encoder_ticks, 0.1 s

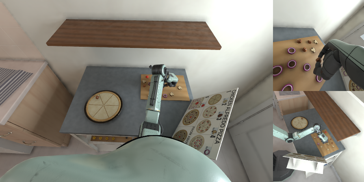R joints -15 27 90 -29 -91 45, 711 76 57, 0 0 -100, 79 -61 0, 7, tips 22 37 128, 24 74 131, 8 53 85, -13 49 75. Torso joints 660. Base. Head 26 54. Camera 96 32 772, 53 26 -81, 44 -90 0
1882,2353,3067,1723,1007,2564,7,22,37,128,24,74,131,8,53,85,-13,49,75,660,0,0,2048,2344,2659

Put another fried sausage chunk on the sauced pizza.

1826,2334,3103,1701,965,2596,5,22,39,128,24,72,130,8,52,86,-14,49,76,660,0,0,2048,2344,2659
